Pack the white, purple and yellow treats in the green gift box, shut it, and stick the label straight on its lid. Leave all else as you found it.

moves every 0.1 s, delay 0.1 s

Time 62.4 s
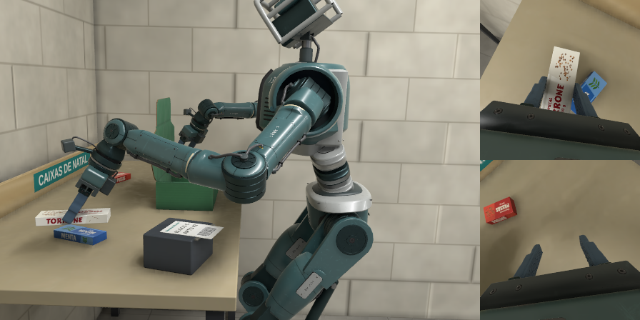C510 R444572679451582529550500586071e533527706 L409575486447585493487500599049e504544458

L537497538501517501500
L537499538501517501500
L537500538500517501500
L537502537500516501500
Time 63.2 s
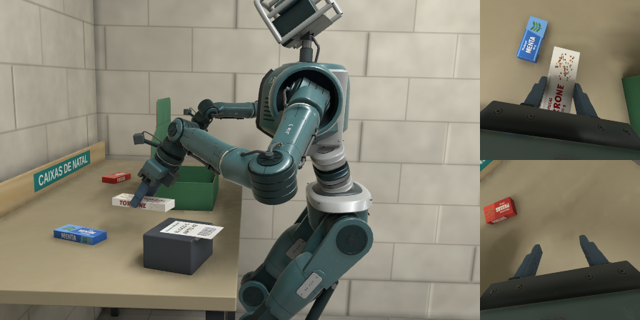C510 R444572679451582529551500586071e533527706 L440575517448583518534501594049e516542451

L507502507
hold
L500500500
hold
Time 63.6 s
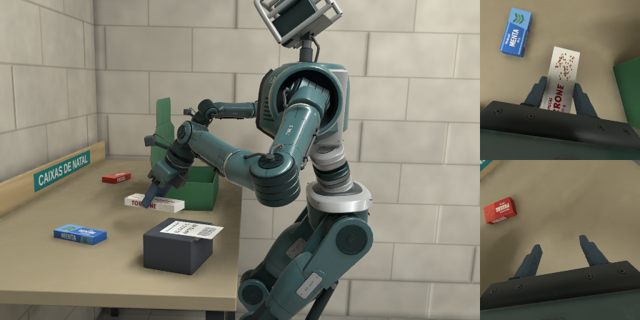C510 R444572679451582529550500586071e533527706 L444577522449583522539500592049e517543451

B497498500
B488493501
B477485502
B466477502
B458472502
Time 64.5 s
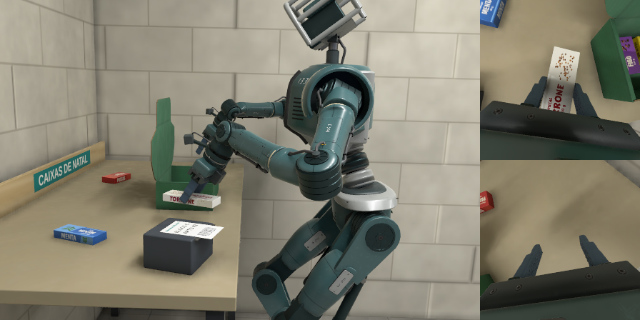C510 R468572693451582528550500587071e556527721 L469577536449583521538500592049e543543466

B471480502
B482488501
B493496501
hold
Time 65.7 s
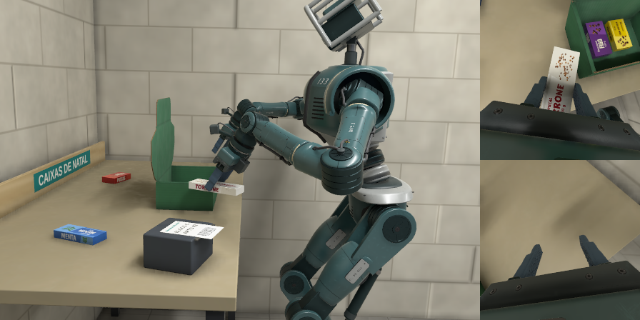C510 R481572701451582528549500587071e569527730 L482570548450583525547501588049e554543476

L493481531498518504500
L493486533498518503500
L492491534498517503500
L492495535498517501500
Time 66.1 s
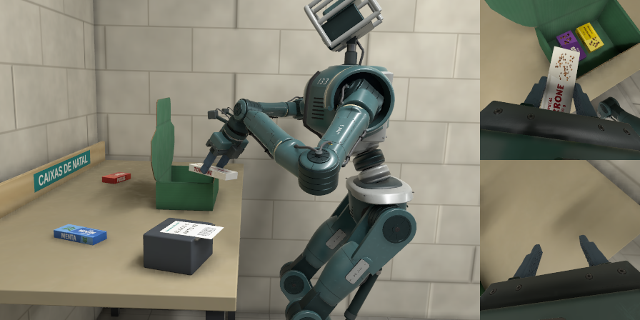C510 R481572701451582528549500587071e569527730 L480563560453581535566506575049e543545482

L492498537499518499500
L492500537500518497500
L491504538501518496500
L489506539501517496500
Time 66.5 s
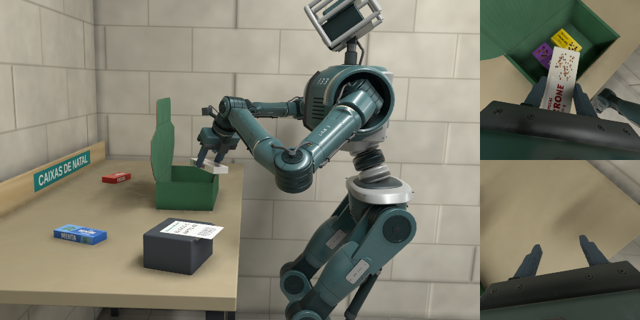C510 R481572701451582528549500587071e569527730 L476562578467583546585505552049e531547493

L487509541501517497500
L485511542501516497500
L485512537501512498500
L487510527501507500500
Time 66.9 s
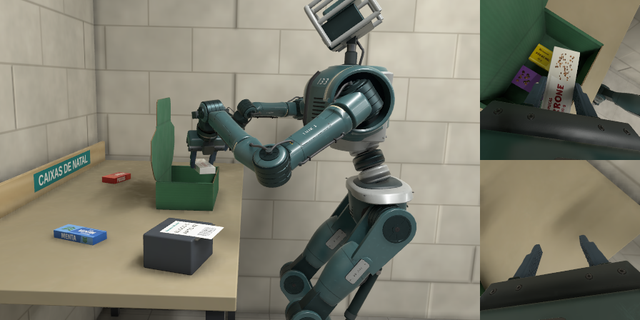C510 R481572701451582528549500587071e569527730 L470567596484583553596500529049e520548509

L492506514500503501500
hold
L500499499500500500500
hold
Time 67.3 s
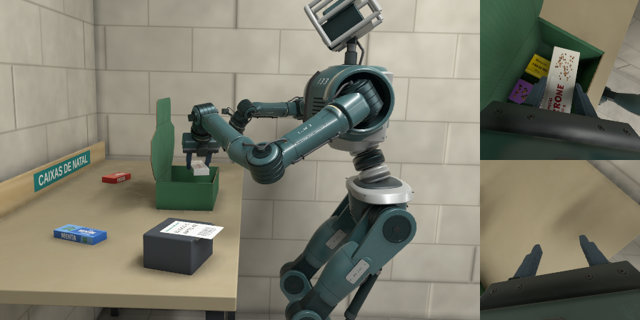C510 R481572701451582528549500587071e569527730 L467569602486583554597500525049e517548516

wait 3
L499500500
L498500500
hold
hold
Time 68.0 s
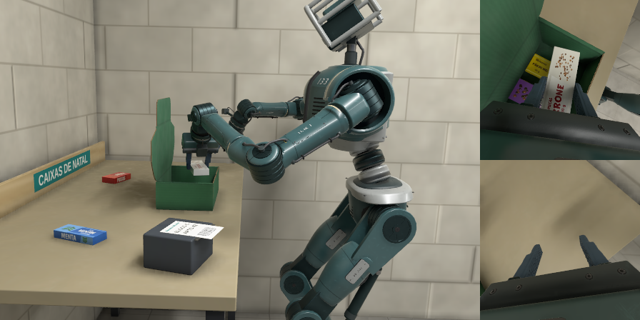C510 R481572701451582528549500587071e569527730 L466569601487583554597500525049e517548516

hold
L495511500
L489523501
L488533501
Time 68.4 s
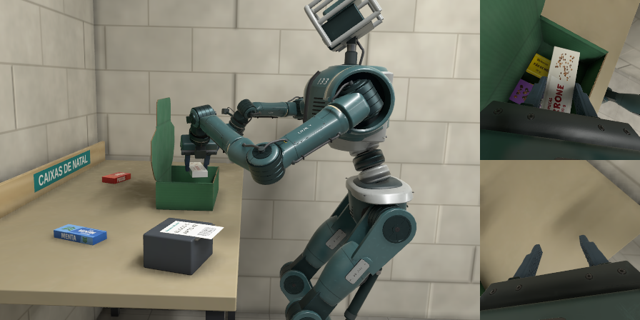C510 R481572701451582528549500587071e569527730 L465572601487583554597500524049e517548516

L490535501
L494530500
L497520500
L500510500
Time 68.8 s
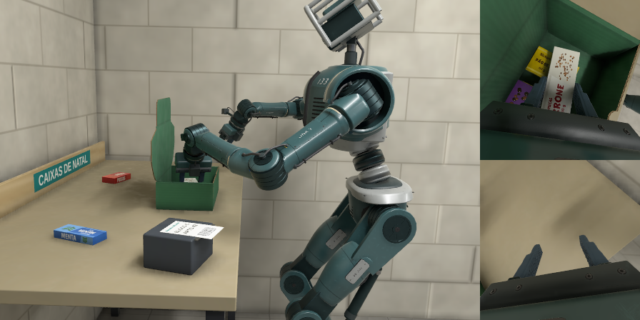C510 R481572701451582528549500587071e569527730 L461586602487583554597500524049e519552518

hold
hold
L500500500
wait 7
R497497495500495500500 L500500500500500500515
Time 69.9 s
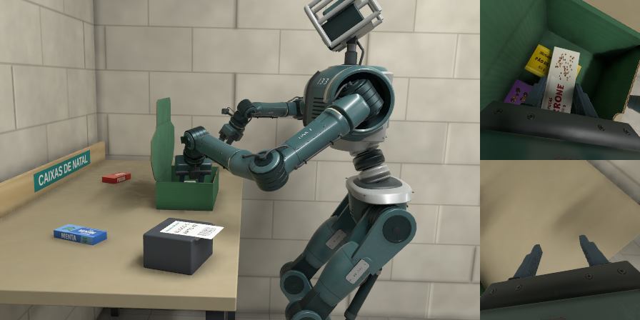C510 R481572701451582528549500587071e569527730 L461587602486583554597500524049e519553519

R493493490500489500500 L500498499
R489490487500485500500 L501487495
R487489485500483500495 L502474491
R487488484500482500500 L503464487
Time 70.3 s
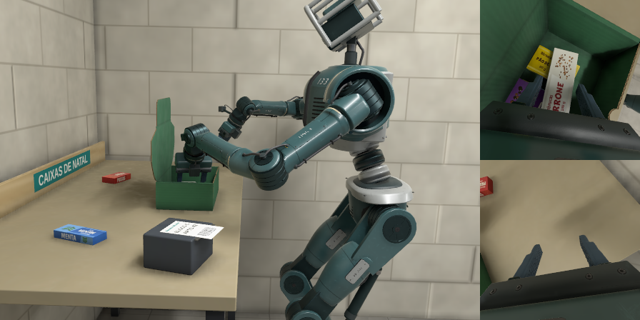C510 R477569697447583519534500594070e568527730 L461583601486583554597500525064e519552518

R486487484500482500495 L504457484
R486487485499482499500 L507457477500502500500
R486488485499482499496 L510462471500504499494
R485488485500482500500 L508464467499507499500
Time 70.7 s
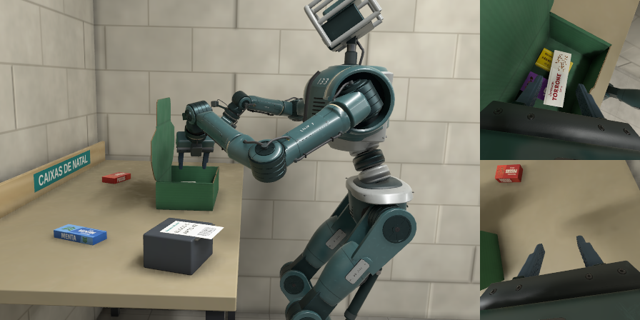C510 R471564690445583503507501600057e564529729 L464565592487583554597500523063e518546511

R485488484499482500495 L504464465499510499492
R486488485499482499500 L498466464499512499500
R486488485500482499496 L493468464498513498492
R486488485499482500500 L487469464498512498500
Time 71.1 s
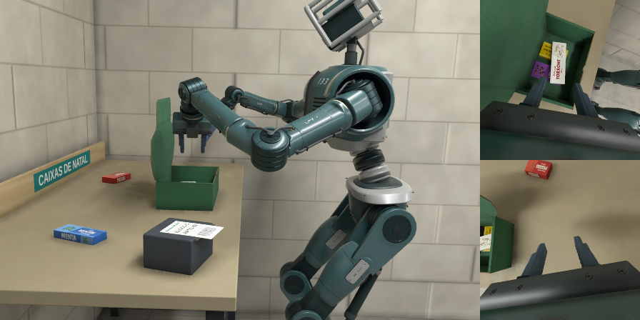C510 R465559683447584488480502598048e558531726 L465550577496584554600499508046e518537503

R486488485499482500496 L482470465500509499490
R486488485499482500500 L477473465502504500500
R487489485499482501496 L472478467503500501490
R487489486499482501500 L465487470504498501500
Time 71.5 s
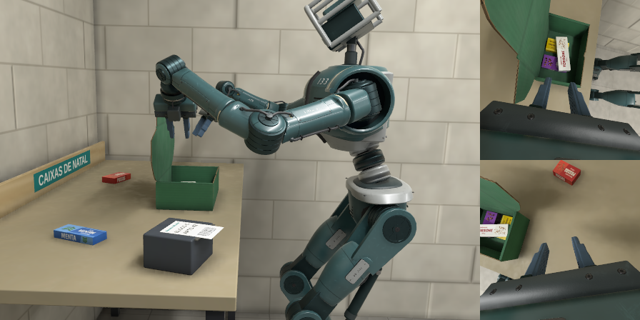C510 R459554677452584474457503590044e549533722 L458538563503584554600498497032e515527502

R488490486500482501496 L462495474504498501500
R488490485500482501500 L467507483
R489490486499482501496 L476514493500500501500
R489490486499482501500 L487511498
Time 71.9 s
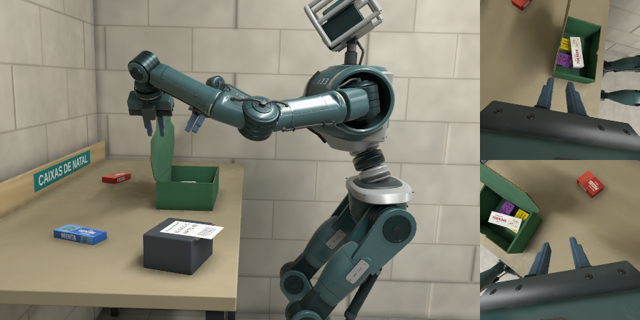C510 R453549670461583460432503573032e540534717 L442537552502581559600499498024e511520506

R489490486500482502496
R490490485500482502500
R490491485499482501496
R489492485499482501500
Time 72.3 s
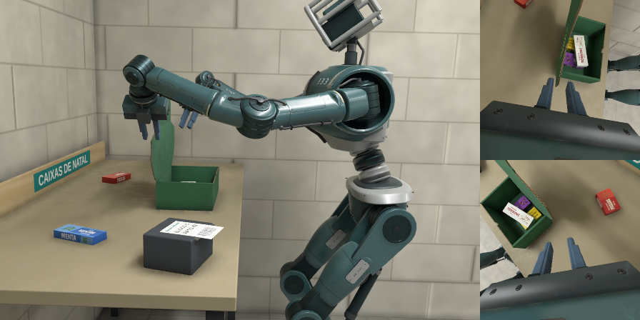C510 R449545664472582450414502552024e531532710 L440538551501581559600500498024e509519509

R490491484500482502500
R491491483500483502500
R492492482500483501500
R492493481500482501500
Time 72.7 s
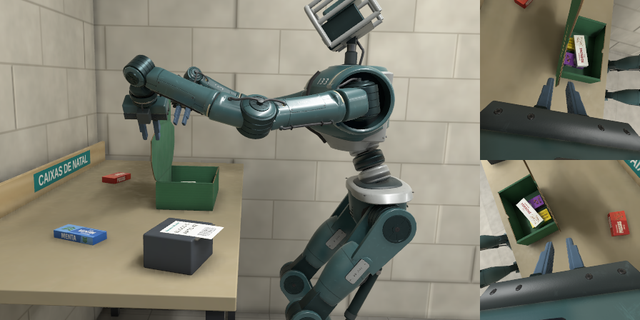C510 R444541657485581443404501527024e521527701 L440538551501581559600500498024e510519509

R492494481500483501500
R495496482500486501500
R497497485500489501500
R498498492500494501500
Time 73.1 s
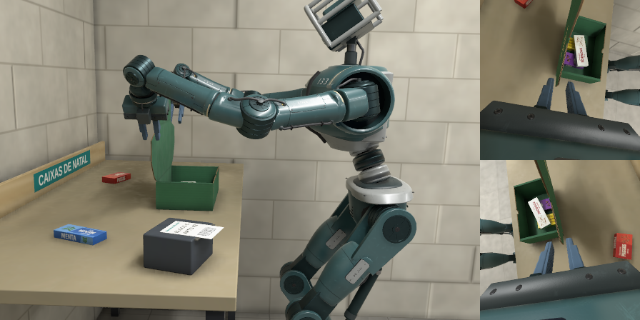C510 R442539649498581441400500503024e513521690 L440539551501581559600500498024e510519509

R499499498500498500500
hold
hold
R501509499500502499500 L499509507500501499497
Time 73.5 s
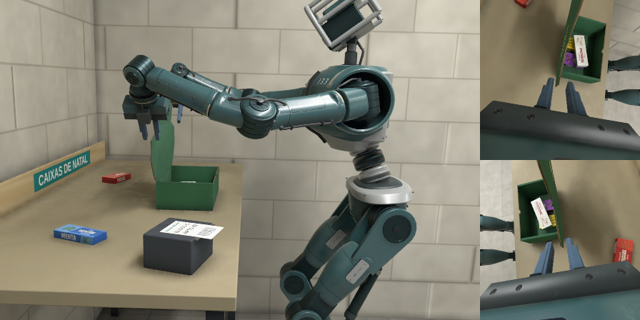C510 R441539648501581441400500500024e511519688 L440539551501581559600500498024e510519509

R501518497500503497497 L498518513
R500522493 L499521515500501499497
R500522489500501499497 L500518513
R501519488 L501511508500500500497
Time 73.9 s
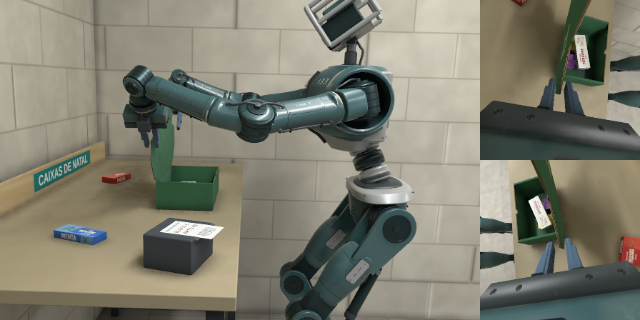C510 R441545646501581441400503502021e512522688 L440544556503581559600498497018e509522511

R500515490500501500497
R500507494 L500500500500500500497
R500502498500500500497
hold
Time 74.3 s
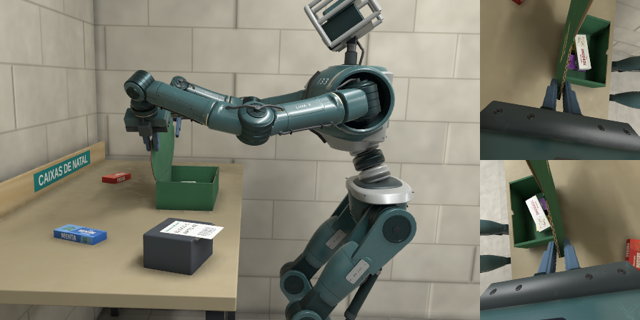C510 R442551642501581441400503503012e512526687 L440547558503581559600498497012e509523512

R500500501500500500497 L500500500500500500497
R500500500
R500500500500500500497 L500500500500500500497
hold
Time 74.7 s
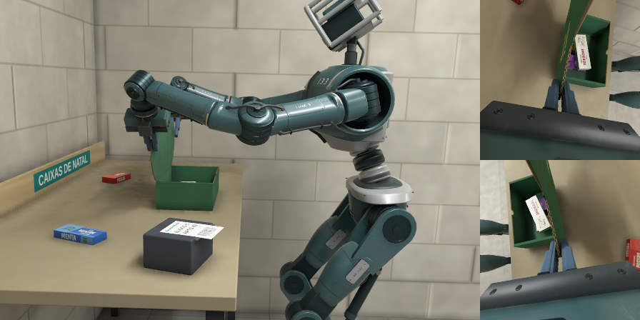C510 R442551642501581441400503503004e512526687 L440547558503581559600498497004e509523512

R501500500500501500500 L500500500500499500500
R503500500501508499500 L503500500499492500500
R506500500503515499500 L506500500498485500500
R508500499503517499500 L508500500497483500500e513516482
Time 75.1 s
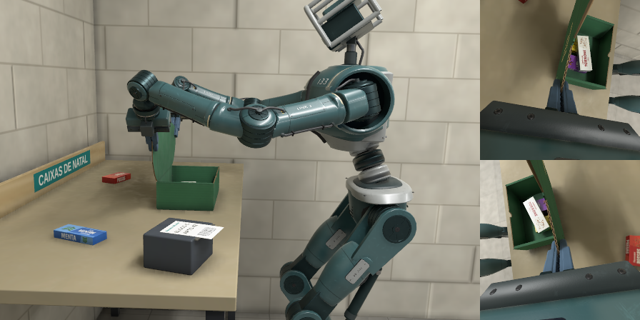C510 R442551642496581442401503511003e513528689 L440547558498581558600498505003e510525510

R508500499503518499500 L508500501497483500500
R507500498503518498500 L508500502498482500500
R507500498502518498500 L508500503498482499500
R507500497502518498500e508508507 L507500503497482499500
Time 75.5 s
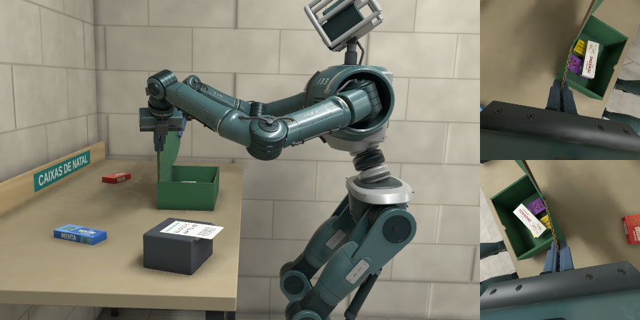C510 R446551641482584449407503537003e519532696 L444547558483583553595499532003e516530502

R507500497503518498500 L507500504497482499500
R507500496503519498500 L507501504497482499500
R506500496502519498500 L506501504497483499500
R506500495502518497500 L506500504498483498500
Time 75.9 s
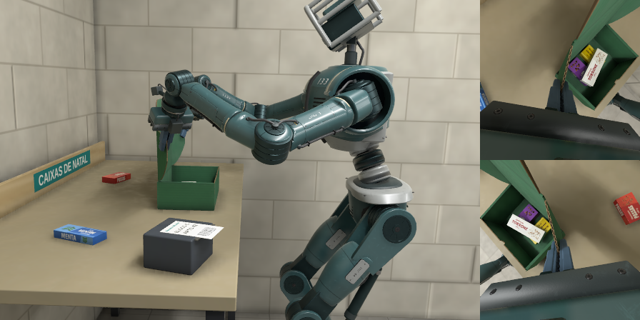C510 R449551640470586459421502561003e522534699 L447547560472585543583499556003e519532498

R505500495502518497500 L506500505498482498500
R505501495502518497500 L505501505497482498500
R505501495502518497500 L505501506497482498500
R504501494502519497500 L505501506498482498500
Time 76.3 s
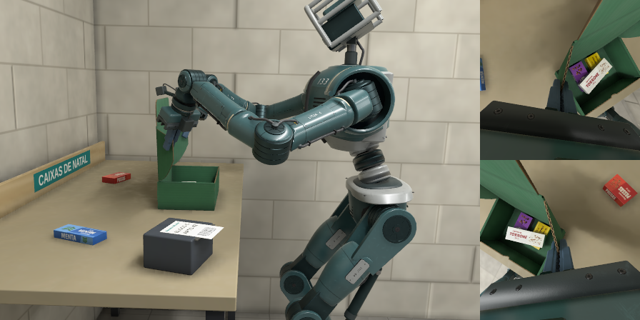C510 R451551637463588470440502580003e522535699 L449547562464587532565499576003e519532498

R504501494502519497500 L504501506498482498500
R503501494502518497500 L504501506498483498500
R503501494502518497500 L503501507498483498500
R503501493502519497500 L503501507498482497500
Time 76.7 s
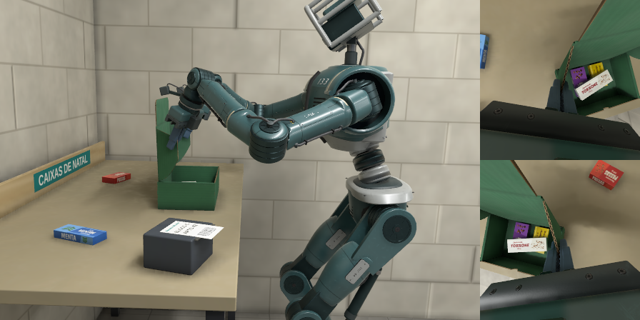C510 R453551635460590483464501593003e519534695 L451547564459589520542499591003e517532501

R502501493501519497500 L503501507498482497500
R503502493501519498500 L504502507498482498500
R505504493501518499500 L505503507499482498500
R509506493500517501500e496497495 L509505507500483500500e496499509
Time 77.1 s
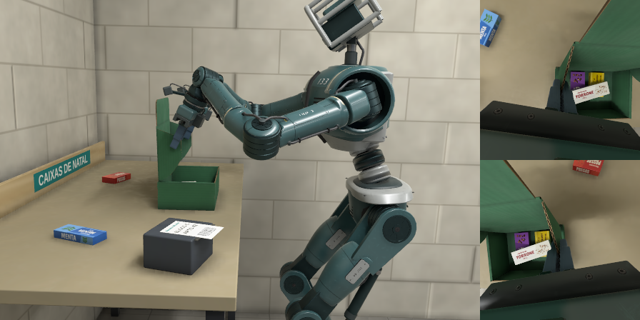C510 R454551632459591494488501599003e516533689 L452547567457590509519500598003e513531507

R514510494500516503500e499494503 L512508506500485502500e499498502
R518515496499511505500e505499510 L517513504501489505500e504505494
R521519498499505507500e511509515 L520518502502494507500
R521523500499502509500 L521522500502498508500
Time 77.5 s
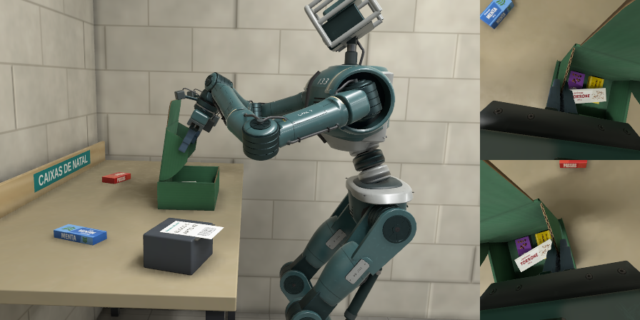C510 R461555629452588503509502600004e515532690 L459551570451587499497499600003e513532508

R520526500500501509500 L519525499502499508500
R517528500500500509500 L516527499502500508500
R514528500500500509500 L513527499502501508500
R509519501 L508518499502500505500
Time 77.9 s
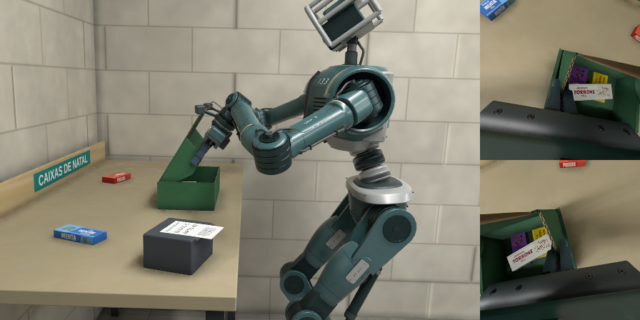C510 R468564628439579502509504600004e522539696 L467561570439579501497497600003e519539502

hold
hold
hold
R500500500500500500500
hold
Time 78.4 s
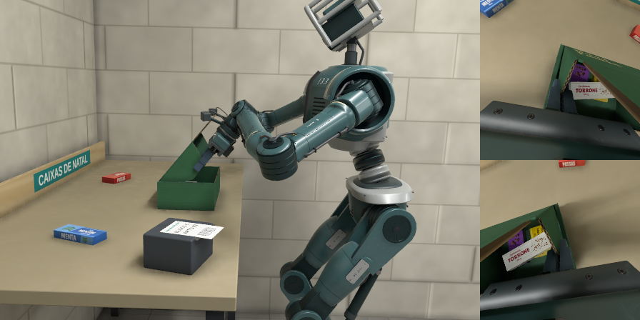C510 R470567628436577502508504600003e524542697 L468564570436577501497496600003e522542500

hold
hold
R500500500500500500500
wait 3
R500500500500500500513
hold
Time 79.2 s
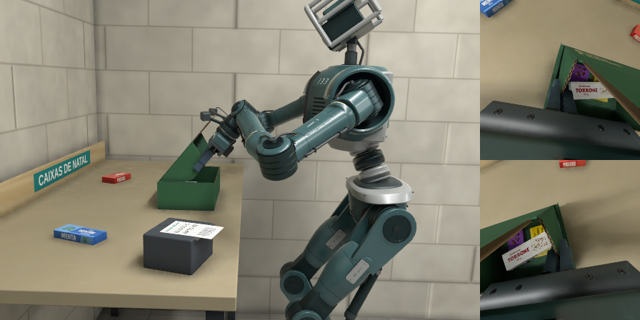C510 R470567628436577502508504600004e524542697 L468564570437577501497496600003e522542500

hold
hold
R502498500499501500500
R510489500499501499500
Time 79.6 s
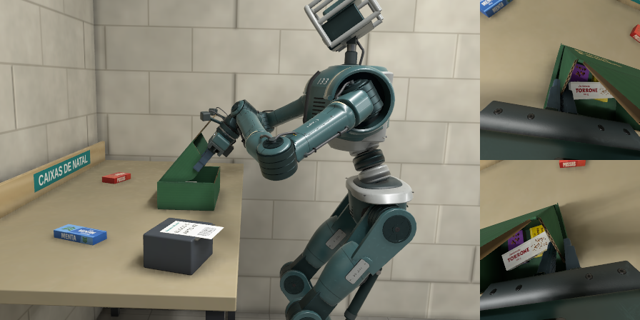C510 R470567628436577502508504600016e524542697 L468564570437577501497496600003e522542500

R519480499e495487503
R523475496498501498500e491477504
R523477493494503497500e490474502
R519483489490504495500
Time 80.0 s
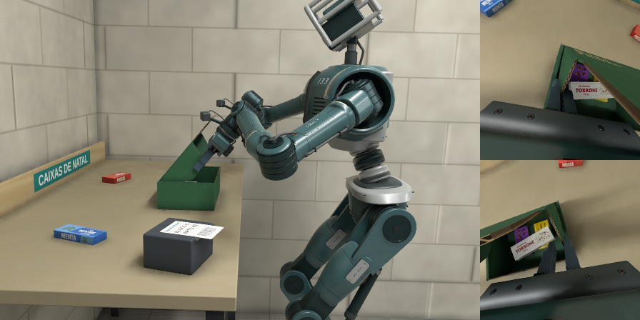C510 R477560627438578501509506599016e522537698 L468564570437578501497496600003e522542500

R514490487487505493500
R511492487485506492500
R509491488485507491500
R508490490485507491500
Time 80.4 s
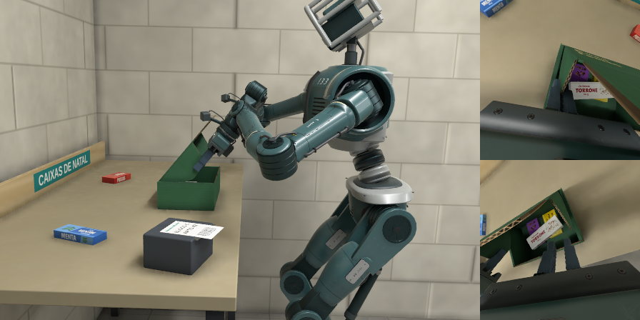C510 R484553622446583489520525595016e521534697 L468564570437577501497496600003e522542500

R507490492485506492500
R507489493486506492500
R506488493486507492500
R505487493486507492500
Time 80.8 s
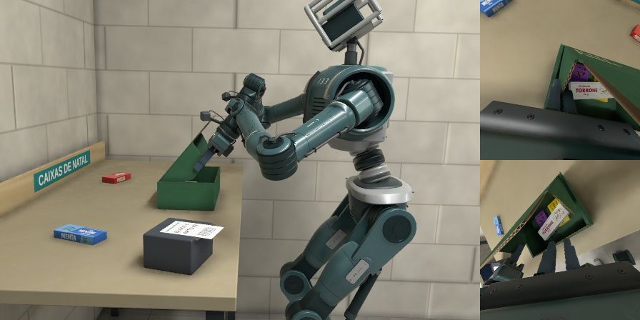C510 R488548618455586475533542584016e521536697 L468564570437577501497496600003e522542500

R505487494485507493503
R505486495485507493500
R504486496485506492500
R503485496485506493500
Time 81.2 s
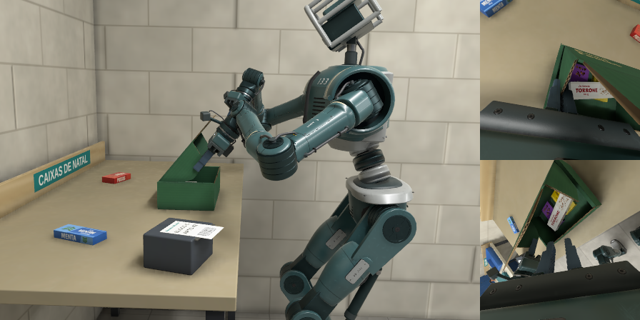C510 R490542616461583461547555569019e523538698 L468564570437577501497496600003e522542500

R503484496486507493504
R503483496485506493500
R502482497484506494500
R500482499484506494500
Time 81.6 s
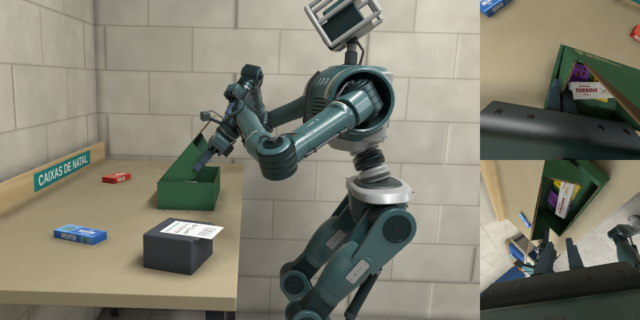C510 R491535614465576446559563550023e525541699 L468564570437577501497496600003e522542500

R499481500484505494505
R498482501484505494500
R497483502484505495503
R494486504484505495500
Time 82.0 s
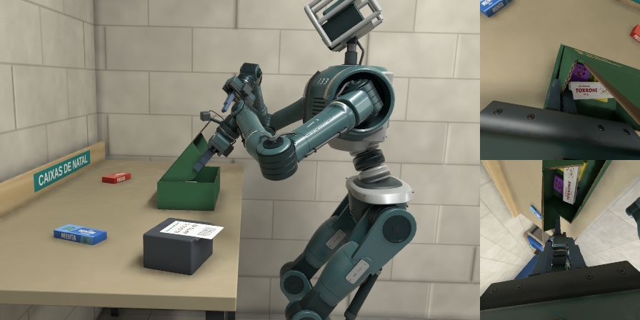C510 R490527614466565432569567529031e528544701 L468564570437578501497496600003e522542500

R492489506484505494503
R490494506484504494500
R488499507484504494500
R488504508487504495500
